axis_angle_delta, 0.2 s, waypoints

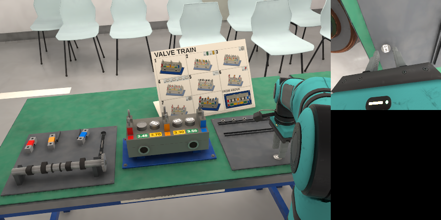R 533 -127 821, 0 0 -100, 99 11 0, 38. Camera -269 224 1500, 85 3 -53, 0 -100 -5

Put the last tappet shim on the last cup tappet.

position: 0.1 0.0 -1.6; rotation: -0.99 0.11 0.06 0.1
